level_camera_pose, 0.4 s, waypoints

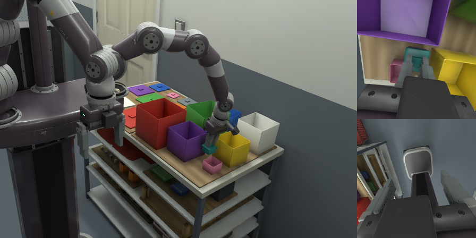R -159 481 731, 0 100 0, -73 0 -68, 94. L 209 737 1212, -12 98 16, 80 0 61, 19. Base. Camera 1619, 4 46 89, 100 -9 0
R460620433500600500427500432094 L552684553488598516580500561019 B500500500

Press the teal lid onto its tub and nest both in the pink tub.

R461620433500600500427500432094 L553680550493598519594500535000 B500500499
